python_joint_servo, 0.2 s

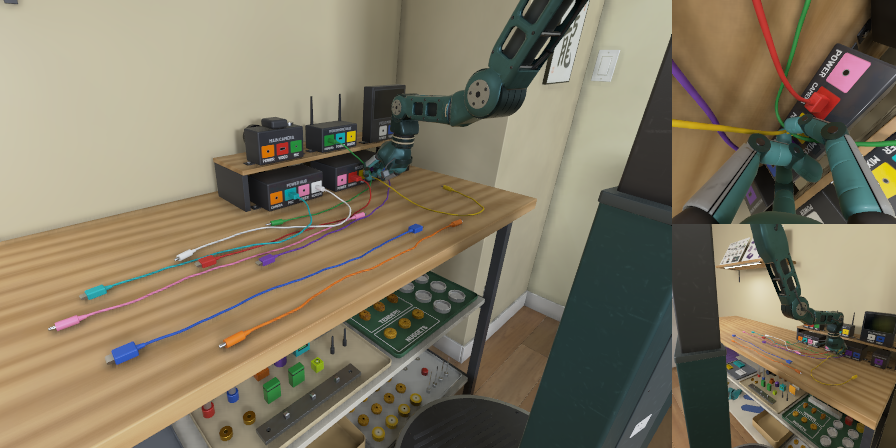R joints -2 20 65 1 -82 -13, 589 40 32, 67 17 -72, 70 18 69, 16, tips 0 30 105, 9 5 149, -8 5 149. Torso joints 816. Base. Camera -311 623 370, 81 -41 -42, -45 -89 1
arm.servo_j([-0.033, 0.350, 1.142, 0.013, -1.434, -0.223])
arm.gripper.move(0.016)
arm.move_thumb(0.000, 0.030, 0.105)
arm.move_index(0.009, 0.005, 0.149)
arm.move_middle(-0.008, 0.005, 0.149)
torso.move(0.816)
base.move(0.000, 0.000, 0.000)

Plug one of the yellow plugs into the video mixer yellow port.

arm.servo_j([-0.037, 0.383, 1.095, 0.016, -1.397, -0.224])
arm.gripper.move(0.017)
arm.move_thumb(0.000, 0.030, 0.106)
arm.move_index(-0.009, -0.005, 0.137)
arm.move_middle(0.010, -0.006, 0.137)
